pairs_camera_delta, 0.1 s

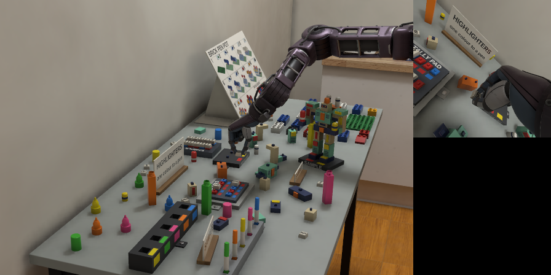R 93 37 1809, 0 94 35, -93 -13 34, 5, tips 14 27 105, 14 50 106, 6 38 53, -8 36 48, -18 35 43. Base. Camera 1519, 1 -94 -35

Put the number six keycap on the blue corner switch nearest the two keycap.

position x=-14 y=+24 z=-48 rotation rx=+0.0 ry=-0.2 rz=+0.4 grip=-5 thumb thumb_x=+3 thumb_y=+17 thumb_z=-6 index index_x=+2 index_y=-16 index_z=-6 middle middle_x=+0 middle_y=+0 middle_z=+0 ring ring_x=-1 ring_y=+1 ring_z=-1 little little_x=+0 little_y=+0 little_z=+0 | base forward=+0 left=+0 turn_left=+0.0
